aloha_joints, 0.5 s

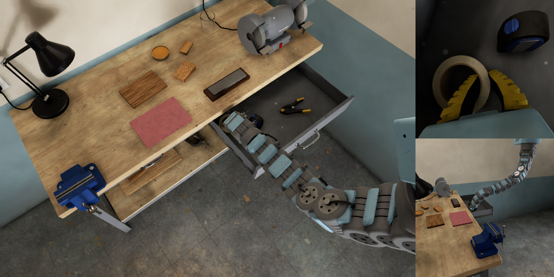R joints 42 13 18 8 3 -22 -117, 196 -639 12, -28 -34 -90, -78 63 1, 13. Torso joints 332. Base. Camera 534 -11 1222, -12 -45 -88, -95 31 -2
[0.741, 0.234, 0.311, 0.133, 0.051, -0.376, -2.038, 0.14, 0.332, 0.000, 0.000, 0.000]

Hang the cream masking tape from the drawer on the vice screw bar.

[0.757, 0.194, 0.329, 0.205, 0.122, -0.437, -2.018, 0.04, 0.332, 0.000, 0.000, 0.000]
